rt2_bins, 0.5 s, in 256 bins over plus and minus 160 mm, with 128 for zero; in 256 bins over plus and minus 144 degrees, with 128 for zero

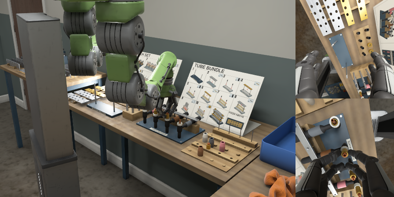R 435 120 954, 0 0 -100, -100 0 0, 14, tips 18 -15 146, 18 15 147, -18 9 144, -18 -9 144. L 302 589 1068, 0 0 -100, 100 -9 0, 126, tips 18 74 147, 18 -74 147, -18 -74 147, -18 74 147. Base. Camera -263 -995 1529, 44 82 -35, 88 -48 0

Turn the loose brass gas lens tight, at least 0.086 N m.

0 140 119 128 128 128 71 255 128 128 128 128 127 128 128 127 127 128 129 127 128 128 128 128 128 128 0 128 128 128 128 128 128 128 128 128 128 128 128 128 128 128
